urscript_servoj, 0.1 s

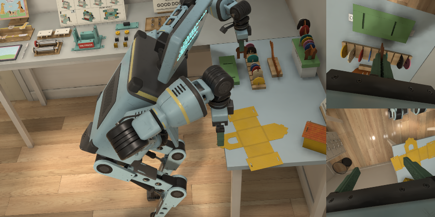R joints 49 136 20 108 -34 102 -153, 328 -354 327, 0 0 -100, 0 100 0, 110. L joints 149 59 -94 109 -76 100 -129, 491 309 136, 5 1 -100, -1 100 0, 4. Torso joints 262. Base. Camera 271 -1170 1268, -10 70 -71, 99 2 -12
servoj([0.8553, 2.3774, 0.3562, 1.8807, -0.6005, 1.7850, -2.6617]) # right
rq_move(0) # right
servoj([2.6092, 1.0316, -1.6428, 1.8972, -1.3203, 1.7406, -2.2494]) # left
rq_move(247) # left
set_torso([0.262])
set_base([0.000, 0.000, 0.0000])

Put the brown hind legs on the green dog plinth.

servoj([2.6175, 1.0250, -1.6246, 2.0628, -1.2974, 1.6964, -2.0781]) # left
rq_move(254) # left
set_base([0.000, 0.000, 0.0002])
